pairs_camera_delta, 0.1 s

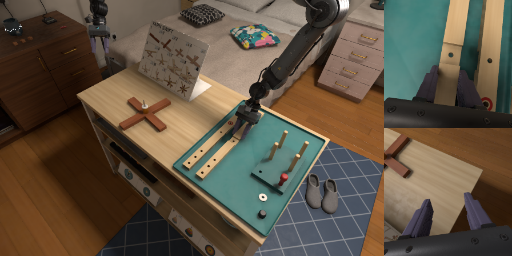R -481 -404 1243, -3 99 16, -100 -4 4, 56. L 211 26 1064, -33 87 37, -76 -48 45, 35. Base. Camera 825, 0 -68 -74

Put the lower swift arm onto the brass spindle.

R: position x=+0 y=+0 z=+0 | L: position x=+0 y=-7 z=-8 rotation rx=+0.2 ry=+0.2 rz=-0.2 grip=-35 | base forward=+0 left=+0 turn_left=+0.0
